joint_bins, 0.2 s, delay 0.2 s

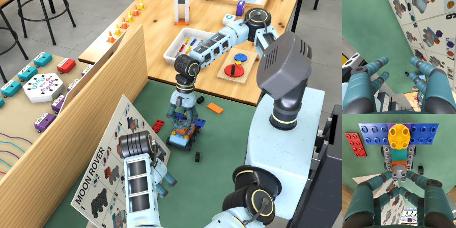R joints 112 58 -113 124 -72 64 59, 391 -129 1005, -1 33 -94, -100 0 1, 25, tips 19 -20 130, 19 21 131, -19 5 126, -19 -5 126. L joints 123 70 -104 130 -59 86 41, 331 184 1094, -8 -25 -97, 95 -32 1, 43, tips 19 30 131, 19 -29 131, -19 -30 131, -19 30 131. Torso joints 717. Base. Camera 39 718 1973, 29 -64 -71, -92 -39 -3

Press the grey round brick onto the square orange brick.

128 128 128 128 128 128 128 22 128 128 128 128 128 128 128 128 128 128 128 128 128 128 128 128 128 128 128 99 128 128 128 128 128 128 128 128 128 128 128 128 128 128 128 128
